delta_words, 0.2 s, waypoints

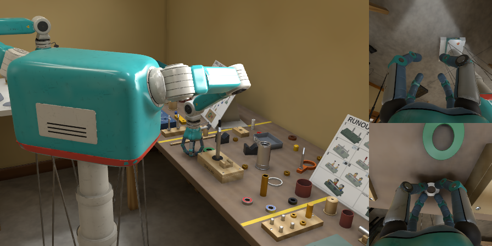R 54 759 1517, -1 100 1, -16 1 -99, 22, tips 0 -16 122, 20 0 122, 0 20 122, -18 0 122. L -573 444 1577, 0 100 1, 87 -1 49, 50, tips 0 32 123, 32 0 123, 0 -31 123, -32 0 123. Base. Camera 771, 1 38 93, 100 -3 0

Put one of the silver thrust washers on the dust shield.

R up 6 near 2 tipnear 1 cw 1 close 15t500509495i485500493m500485493r516500492 L right 1 cw 1 close 1t500499500i499500500m500500500r501500500 B500500500
